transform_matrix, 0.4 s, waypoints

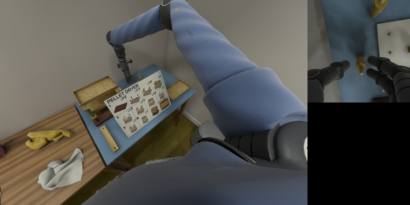R 946 -43 844, -1 0 -100, -98 -21 1, 36, tips 0 -30 176, 15 28 178, -15 28 178. Base. Camera 129 -28 1481, 57 -20 -80, -33 -94 0
matrix: 0.209 -0.978 -0.008 0.946 -0.978 -0.209 -0.002 -0.043 0.000 0.009 -1.000 0.844; gripper: 0.036; thumb: 0.000 -0.030 0.176; index: 0.015 0.028 0.178; middle: -0.015 0.028 0.178
base: 0.000 0.000 0.000

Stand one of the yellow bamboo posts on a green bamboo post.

matrix: 0.209 -0.978 -0.004 0.945 -0.978 -0.209 0.000 -0.042 -0.001 0.004 -1.000 0.836; gripper: 0.022; thumb: 0.000 -0.023 0.176; index: 0.015 0.019 0.178; middle: -0.015 0.019 0.178
